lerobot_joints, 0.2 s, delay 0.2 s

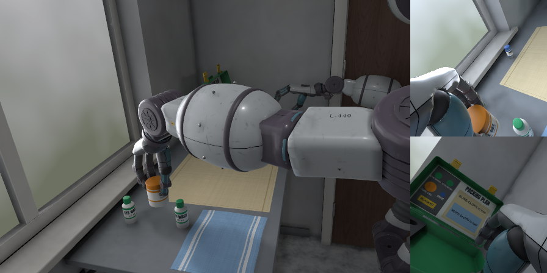R joints -20 19 28 120 48 -24 -20, 475 -494 115, 62 -5 -79, 78 -7 62, 55, tips 21 20 153, 30 96 155, 6 96 154. L joints 51 57 -46 90 69 -54 -7, 730 378 163, 0 1 -100, -87 49 0, 45, tips 20 -25 153, 31 -90 155, 6 -90 154. Torso joints 558. Base. Camera 355 994 560, 32 -87 -36, -95 -31 -9
{"right_j1.pos": -20.2, "right_j2.pos": 18.7, "right_j3.pos": 27.7, "right_j4.pos": 120.0, "right_j5.pos": 47.8, "right_j6.pos": -24.5, "right_j7.pos": -19.5, "right_grip.pos": 46, "right_thumb_x.pos": 21.2, "right_thumb_y.pos": 20.2, "right_thumb_z.pos": 153.4, "right_index_x.pos": 29.7, "right_index_y.pos": 95.6, "right_index_z.pos": 154.7, "right_middle_x.pos": 5.7, "right_middle_y.pos": 96.0, "right_middle_z.pos": 154.4, "left_j1.pos": 51.3, "left_j2.pos": 56.9, "left_j3.pos": -46.4, "left_j4.pos": 90.4, "left_j5.pos": 69.5, "left_j6.pos": -53.9, "left_j7.pos": -6.8, "left_grip.pos": 38, "left_thumb_x.pos": 20.2, "left_thumb_y.pos": -25.0, "left_thumb_z.pos": 153.0, "left_index_x.pos": 31.0, "left_index_y.pos": -90.4, "left_index_z.pos": 154.7, "left_middle_x.pos": 6.1, "left_middle_y.pos": -90.4, "left_middle_z.pos": 154.4, "t1.pos": 557.6, "forward.pos": 0.0, "left.pos": 0.0, "turn_left.pos": 0.0}

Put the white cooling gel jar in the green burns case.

{"right_j1.pos": -20.2, "right_j2.pos": 18.7, "right_j3.pos": 27.7, "right_j4.pos": 120.0, "right_j5.pos": 47.8, "right_j6.pos": -24.5, "right_j7.pos": -19.5, "right_grip.pos": 47, "right_thumb_x.pos": 21.4, "right_thumb_y.pos": 20.1, "right_thumb_z.pos": 153.4, "right_index_x.pos": 29.7, "right_index_y.pos": 95.3, "right_index_z.pos": 154.7, "right_middle_x.pos": 5.8, "right_middle_y.pos": 95.7, "right_middle_z.pos": 154.4, "left_j1.pos": 50.9, "left_j2.pos": 52.9, "left_j3.pos": -48.2, "left_j4.pos": 99.1, "left_j5.pos": 59.6, "left_j6.pos": -57.4, "left_j7.pos": 6.2, "left_grip.pos": 26, "left_thumb_x.pos": 25.2, "left_thumb_y.pos": -61.0, "left_thumb_z.pos": 142.0, "left_index_x.pos": 29.8, "left_index_y.pos": -66.4, "left_index_z.pos": 148.5, "left_middle_x.pos": 6.6, "left_middle_y.pos": -77.9, "left_middle_z.pos": 151.0, "t1.pos": 557.4, "forward.pos": 0.0, "left.pos": 0.0, "turn_left.pos": 0.0}
